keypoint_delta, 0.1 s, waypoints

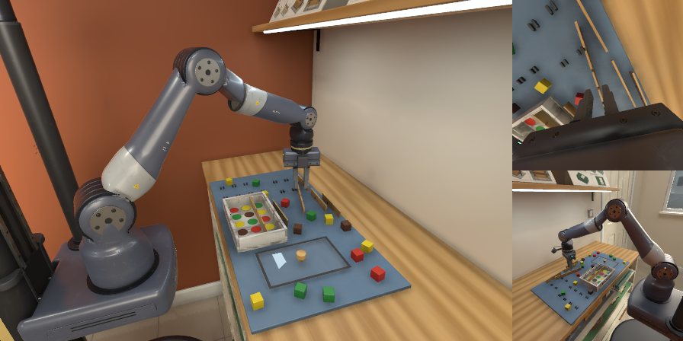R 123 436 820, 0 100 0, 100 0 -1, 20. Base. Camera 509, -2 42 91, 100 5 0

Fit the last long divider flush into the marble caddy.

R499504499502499500502499501 B500500500
